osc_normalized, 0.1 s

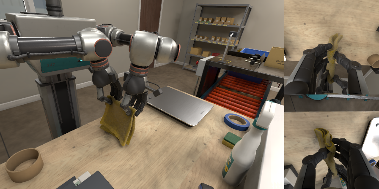R 497 -5 142, 6 25 -97, -5 97 25, 6, tips 0 -10 144, 23 9 145, 0 14 148, -23 9 146. L 601 2 141, -10 -5 -99, 6 -100 4, 9, tips 0 12 145, 23 -7 146, 0 -14 148, -23 -9 147. Camera 912 -320 445, -56 68 -46, 74 67 8

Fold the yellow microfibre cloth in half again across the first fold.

[0.001, -0.075, 0.030, 0.112, 0.010, -0.001, 1.00, 0.000, 0.000, 0.000, 0.000, 0.000, 0.000, 0.000, 0.000, 0.000, 0.000, 0.000, 0.000, 0.001, -0.075, 0.029, 0.071, -0.002, -0.005, 1.00, 0.000, 0.000, 0.000, 0.000, 0.000, 0.000, 0.000, 0.000, 0.000, 0.000, 0.000, 0.000]
